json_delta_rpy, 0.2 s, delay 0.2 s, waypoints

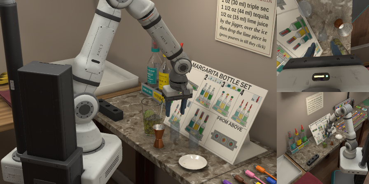R 353 -270 123, 14 11 -98, -61 79 0, 52. Base. Camera -1195 -640 865, 88 30 -38, 32 -95 0

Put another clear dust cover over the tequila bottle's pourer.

{"arm": {"position": {"x": -1.6, "y": -0.6, "z": -49.7}, "rotation": {"roll": 0.1, "pitch": 0.0, "yaw": -0.5}}, "base": {"forward": 0.0, "left": -0.1, "turn_left": 0.0}}
